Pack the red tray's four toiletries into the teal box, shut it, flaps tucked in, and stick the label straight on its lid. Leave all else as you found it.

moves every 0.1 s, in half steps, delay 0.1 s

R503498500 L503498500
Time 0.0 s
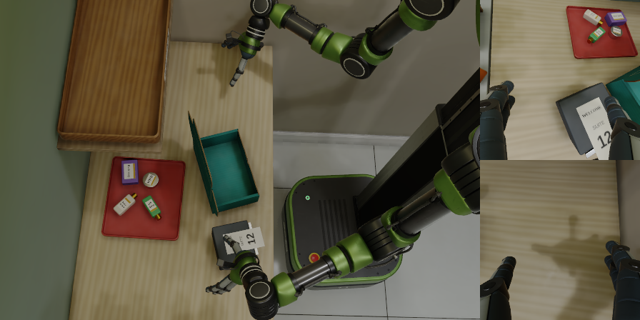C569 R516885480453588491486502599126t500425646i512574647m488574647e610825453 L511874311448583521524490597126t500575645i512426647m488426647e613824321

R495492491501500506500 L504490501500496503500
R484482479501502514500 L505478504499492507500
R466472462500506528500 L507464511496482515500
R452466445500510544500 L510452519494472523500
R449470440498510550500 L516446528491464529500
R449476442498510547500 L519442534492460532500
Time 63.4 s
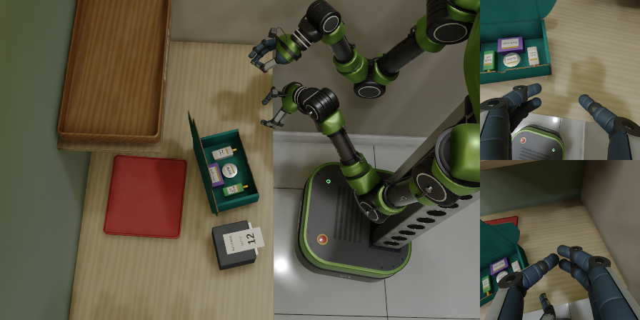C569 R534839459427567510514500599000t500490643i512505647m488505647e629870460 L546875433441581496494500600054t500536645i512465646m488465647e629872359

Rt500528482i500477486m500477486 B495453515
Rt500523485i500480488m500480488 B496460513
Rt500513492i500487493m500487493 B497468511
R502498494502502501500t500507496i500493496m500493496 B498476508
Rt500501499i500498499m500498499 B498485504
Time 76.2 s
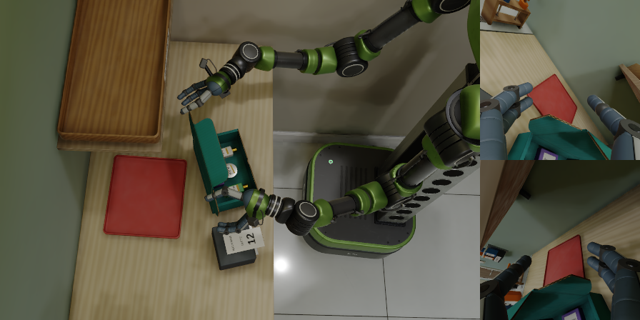C569 R482855425417537458493568573083t500449645i512549648m488549648e611861475 L508855343408538488464432564079t500549645i512453646m488453647e641873369

R500498482504500493500t500501500 L487500515501500493500
R495498468506500489500m500499499 L478500526502500488500
R493500461507500485500 L471500533501500486500
R496500463506500487500t500501501i500499500 L476500532501500486500
R506498471 L489498530
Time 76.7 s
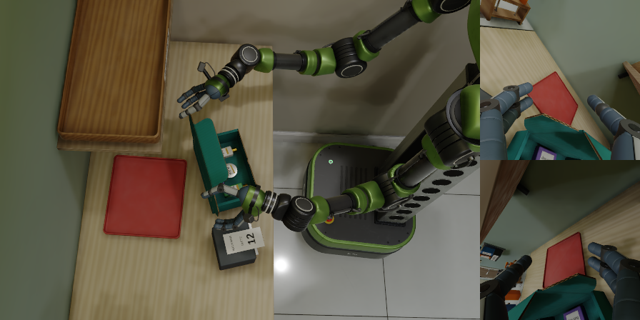C569 R481855421419542458496566575082t500450645i512549647m488548647e609859473 L505855345410542488461434564079t500549645i512453646m488453647e638873369

R516498484504500495500 L504498524
R525498495 L516496521
R533498501 L526498519
R534498502500500500500 L529498518500502500500
R536498501 L529498521
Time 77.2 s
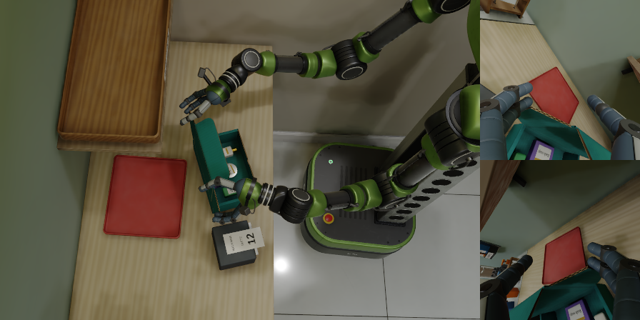C569 R484855417421547460499564577080t500451646i512548647m488548647e610860472 L504856350412546489458435563080t500549645i512453646m488452646e638873369

R537500496m500499500 L528500526
R540498492 L529498531
R545498486m500496501 L528498538
R547498477m500493501 L527498546m500507501
R545500470m500490501 L521498551m500510501
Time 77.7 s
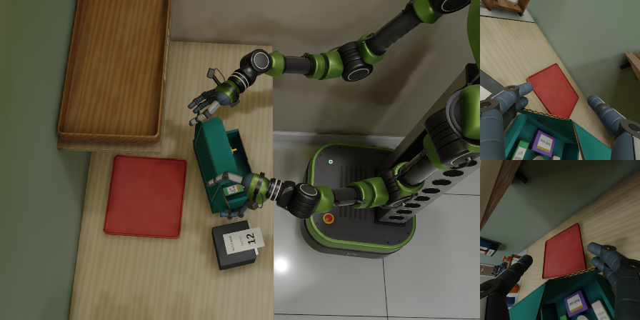C569 R491855417421546460499564577084t500451646i512548647m488555646e616863472 L510856354412546489458436564083t500549645i512453646m488445646e644873371

R542500465m500488501 L516500552m500511501
R537500461 L509498552m500510501
R528502463m500491500 L502502545
R518508468496500502500 L496508536500500503500
R508514475 L492514525
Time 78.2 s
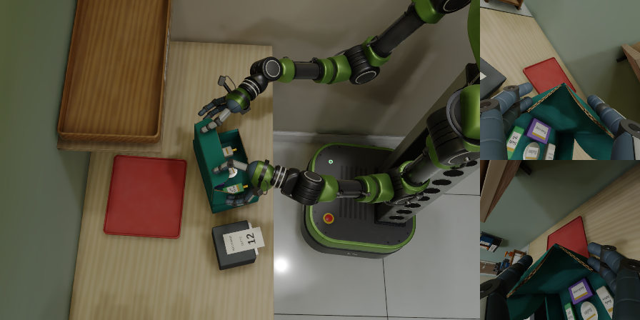C569 R498856411421547460499564577080t500451646i512548647m488548647e621865471 L512856364412547489458436564079t500549645i512453646m488453647e648873372

R501522483496500505500 L490520518501500506500
R506522489495500509500 L497522513500500510500m500503500
R518520500493500515500m500498500 L514520511500500516500
R533520507490500518500 L531520513499500520500
R542518511489500520500m500499500 L543520514498500522500t500499500m500501499
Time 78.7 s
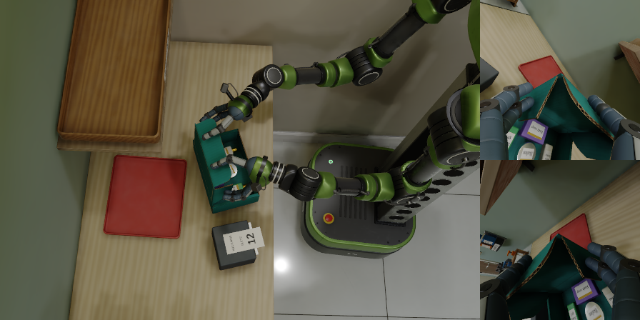C569 R499859407419542459496566575079t500450646i512548647m488544646e624866471 L511859367410542489461434564079t500550645i512453646m488455647e650873373

R547522512488500521500m500500501 L547520515497500523500
R545522514488500521500t500501499m500501500 L547522515498500524500m500500499
R545524514488500521500m500501500 L545524514498500524500
R544526516489500522500t500502500 L544528513498500524500t500498500m500501500
R543530514489502522500 L542530511498498524500
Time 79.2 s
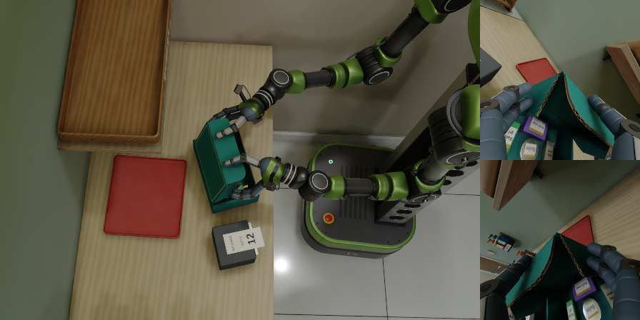C569 R507863409415528456486570570080t500450645i512548647m488547647e634870474 L519863370405528489472430565080t500550645i512453646m488453646e663872374

R543532514489502522500m500499500 L542532511497498526500m500501500
R538534513488500521500 L541534510495498525500m500501501
R538536513488500521500 L539536509497498523500
R533536517489500520500 L536536504498498522500t500498501
R528534523490502518500 L535536498499500520500
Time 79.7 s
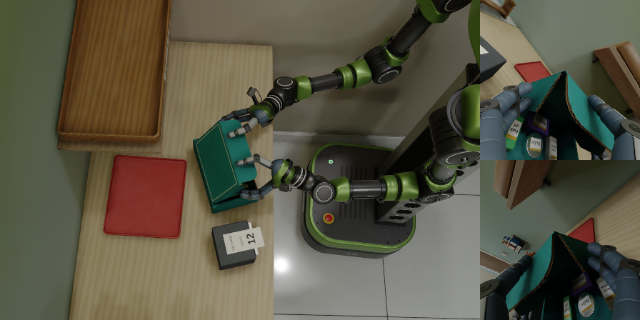C569 R515869412412512454476572565081t500451645i512548647m488548647e642872477 L527869372401512488483428567080t500550645i512453646m488452647e671870374

R522532526493502515500t500502500 L534532490499500517500
R520530529 L533530485
R515524526 L522516482497502503500t500499500i500501500m500501500
R510514516 L504492480495506496500t500496500i500504500m500503500
Rm500501500 L477466478490516487500t500492500i500507500m500506500
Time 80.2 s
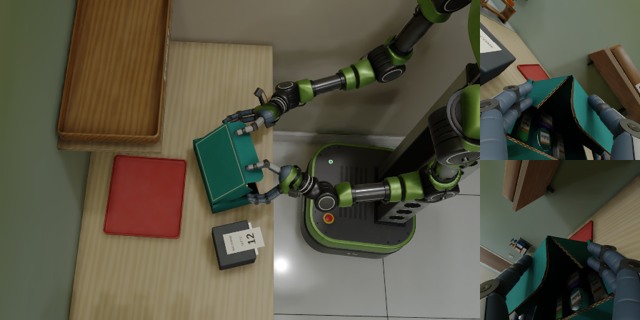C569 R520875417411501455470573562080t500451645i512548647m488547647e645872478 L533875371401502488491427568080t500550646i512453646m488452647e675869375

Rm500501500 L446446474485526480500t500499499i500498500m500499499
R502502501 L421438476480536471500i500496500
Rt500503500 L406442479475542464500t500504500m500496500
L398456491472546459500t500502500
Rt500504500 L398472507470550455500
